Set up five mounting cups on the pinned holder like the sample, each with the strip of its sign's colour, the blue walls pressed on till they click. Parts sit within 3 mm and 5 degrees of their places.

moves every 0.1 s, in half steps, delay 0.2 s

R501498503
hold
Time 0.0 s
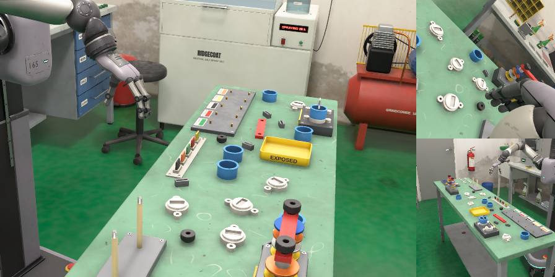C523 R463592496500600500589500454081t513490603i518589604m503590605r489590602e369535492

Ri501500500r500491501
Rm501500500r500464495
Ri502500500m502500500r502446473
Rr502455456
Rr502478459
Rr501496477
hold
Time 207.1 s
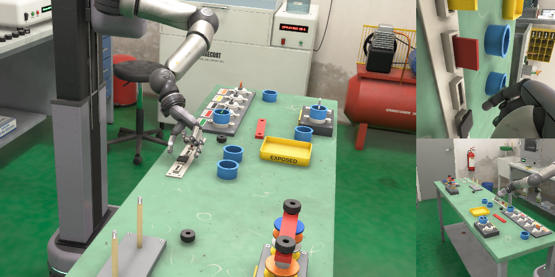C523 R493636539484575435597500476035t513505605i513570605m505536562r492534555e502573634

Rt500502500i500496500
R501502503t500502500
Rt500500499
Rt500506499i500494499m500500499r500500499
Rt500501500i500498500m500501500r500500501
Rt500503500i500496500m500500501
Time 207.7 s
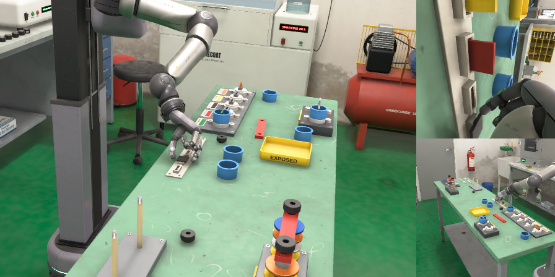C523 R493639539484575435597500475024t513513605i513564606m505536562r492534555e501575634

Rt500504500i500496500m500500501r500500501
hold
Rt500504500i500495500
Rt499504500
hold
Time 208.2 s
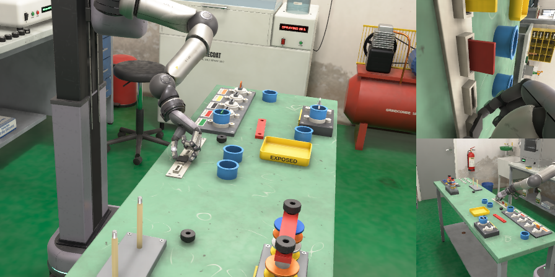C523 R493639539484575435597500475016t513518604i513558605m505537563r492534556e501575634

Rt499500500
Rt500504499i500494498m500500499r500500499
Rt501508498i501490497m500500497r500500497
Rt502510498i501490497
Rm500500497
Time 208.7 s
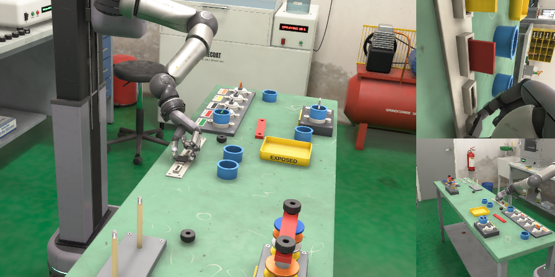C523 R493639539484575435597500475013t512520604i513555605m505537562r492534555e501575634

Rm500500497r500500498
Rr500500498
R499492502t500510498m500500497r500500498
R499488502
R499480502m500500497r500500498
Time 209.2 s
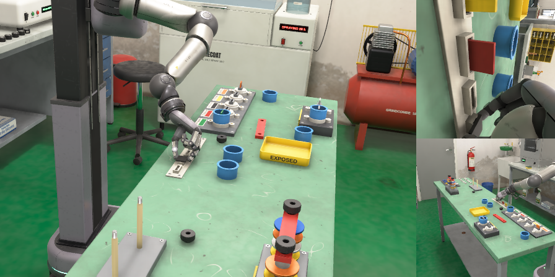C523 R493639539484575435597500475013t513520604i513555605m505537558r492534552e501575634

R499476502
R499480502
Rm500501498r500501498
hold
hold
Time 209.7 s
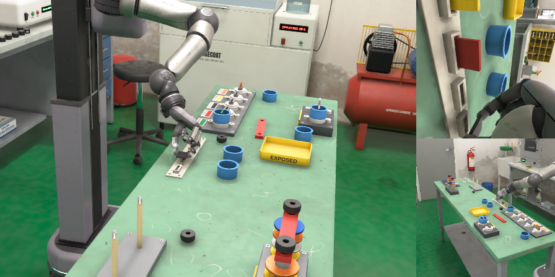C523 R493636539484575435597500476012t513521604i513555605m505537555r492534549e502573634

hold
R503494504510498498500r500501499
R505490503521498495500
R509486500534500491500
R513486497545500487500e499442436
R513484496555500486500e492440424
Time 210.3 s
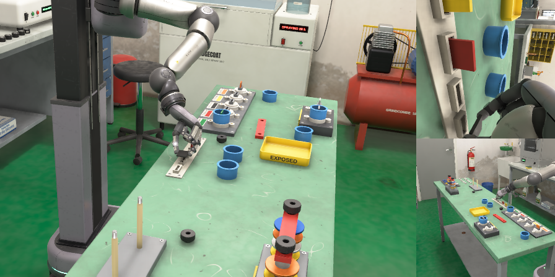C523 R493635539484577438597500476013t513521604i513555605m505538553r492535547e502571632

R515484497562500485500
R515484497567500483500
R516486495572500483500
R516490495575500480500
R518494496577500481500e447492394
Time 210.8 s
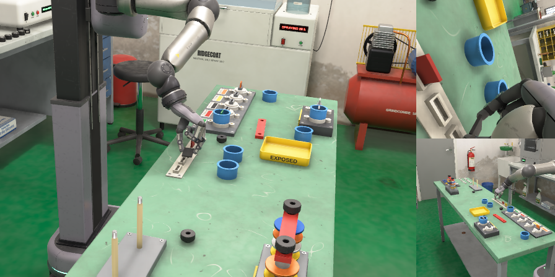C523 R497634539493595470597500476013t513521604i513555605m505538553r492536547e501559617

R518498496577500481500
R518500496575500480500
R516504495573500481500
R516506495570500482500
R513506496565500484500
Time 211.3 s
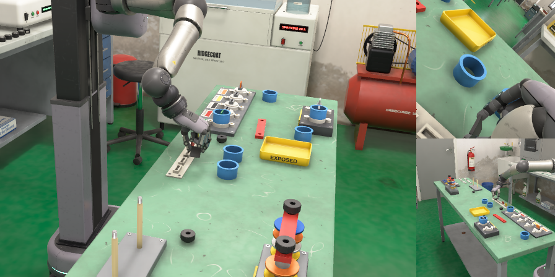C523 R501633539505598521597500476013t513521604i513555605m505538553r492536547e490557597

R513508497559500486500
R513506497549500487500
R510506498540500489500
R507502499526500493500
hold
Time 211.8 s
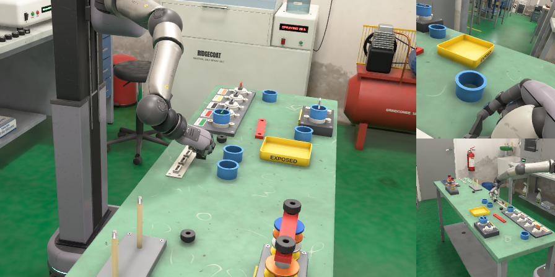C523 R504635540514578561597501476013t513521604i513555605m505538553r492536547e475567582

hold
R499496502501502498500
hold
hold
hold
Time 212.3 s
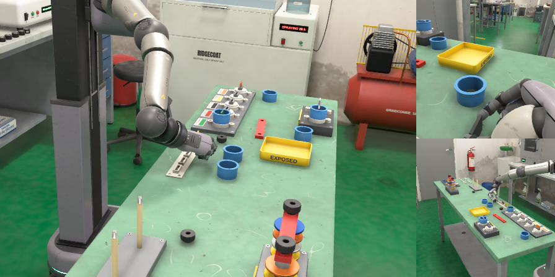C523 R505635540516570569597501477013t513521604i513555605m505538553r492536547e468573578

R501506503504500500500
R499514502506500501500
R499514502506500501500
R497510501
R499504502
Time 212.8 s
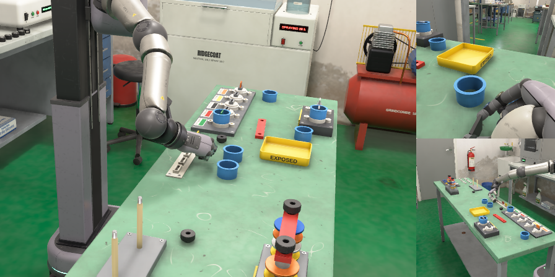C523 R506636540517569570597501476013t513521604i513555605m505538553r492536547e466574578

R498502504
hold
Rt501507499i501494499
Rt500502500i500498500
Rt500499500i500501500
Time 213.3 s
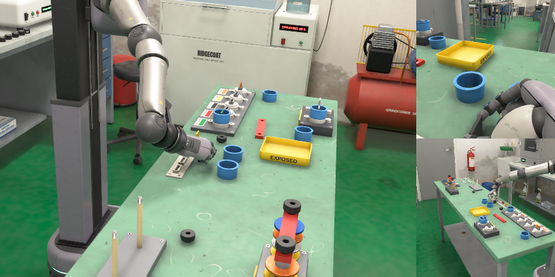C523 R505638539517568571597501476013t513521604i513555605m505538553r492536547e464577577

Rt500497500i500502500
Rt500496500i500503500
R501498503t500496500i500504500
Rt500496500i500506500m500499504r500499504
Ri500506500m500499506
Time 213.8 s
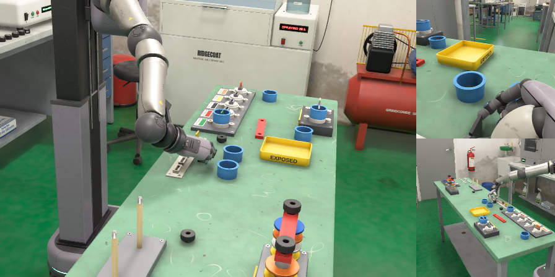C523 R505638539517568571597501476017t513518604i513557605m505538553r492536547e464577577

Rm500499506r500500505
Rm500500505r500499505
Rm500500504
R498490504r500499503
R498482504
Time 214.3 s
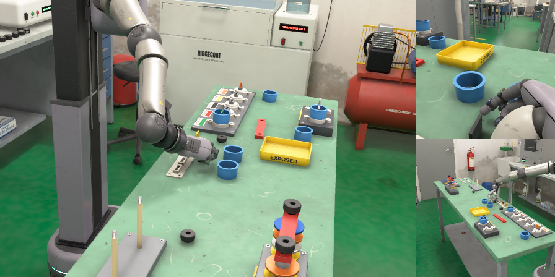C523 R505638539517568571597501476023t513515604i513564605m505536559r492535552e463577577

R500470504
R500462504
R500458504487508503500
R499456506475516505500
R499462506475516505500
